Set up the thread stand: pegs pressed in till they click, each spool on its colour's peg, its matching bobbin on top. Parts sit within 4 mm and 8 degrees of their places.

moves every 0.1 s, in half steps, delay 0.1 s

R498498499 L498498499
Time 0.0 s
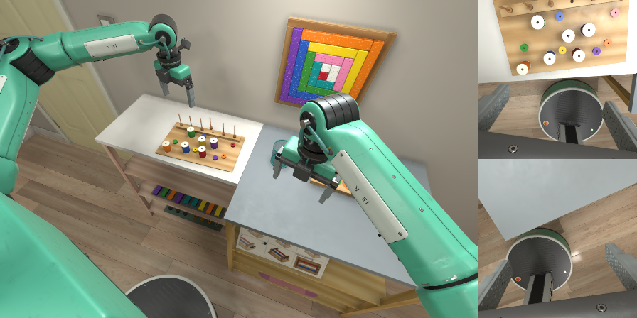C550 R543612319500600499582499443110e571571232 L455615411500600500583500444110e364572391

B500500503
B502498512
B504496523
B505494535
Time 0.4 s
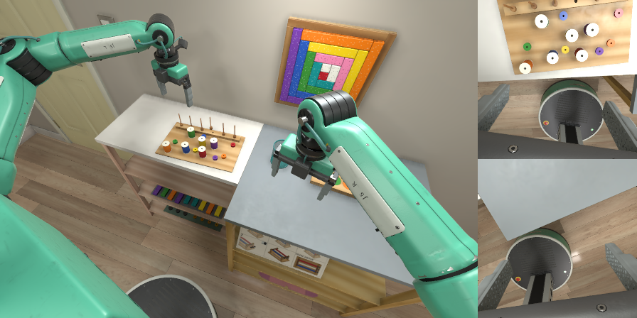C550 R542612322500600499583499445110e571571234 L451615412500600500584500446110e363572391

B506493545
B508492556
B510491563
B511490570
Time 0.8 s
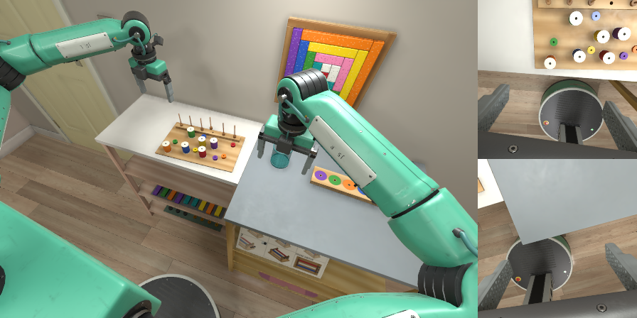C550 R534612341500600499591500458110e575571256 L431615417500600500591500458110e348572384

B511489575
B511489578
B512489579
B512489577
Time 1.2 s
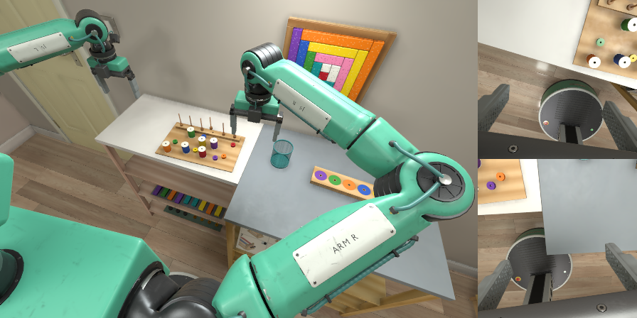C550 R516612367500600499598499479110e576571292 L399615418500600500598500480110e326572367

B512489576
B511490572
B510490565
B508491557
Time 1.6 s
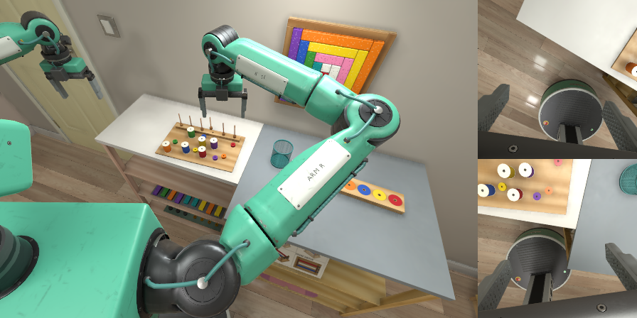C550 R493612388501600499600499501110e567571329 L368615412500600500600500502110e307572346

B507493549
B505495539
B504496527
B502498515
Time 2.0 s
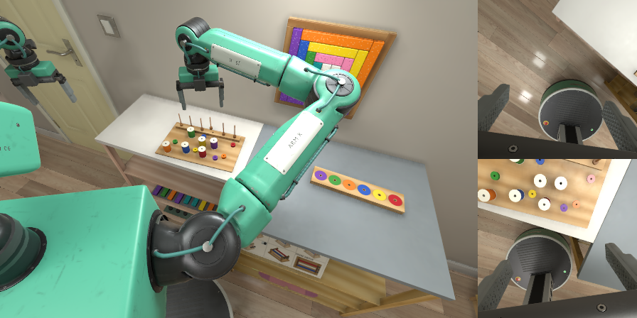C550 R477612398501600499599499514110e558571352 L350615405500600500599500515110e298572330

L502498497
hold
hold
hold
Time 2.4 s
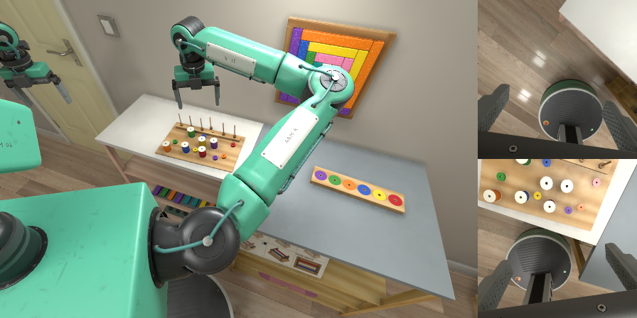C550 R475612399501600500599499516110e556571356 L347615404500600500599500517110e296572327

hold
R506508506500512500500
R512516511499524502500
R519524515499530502500
R523530520500530500500
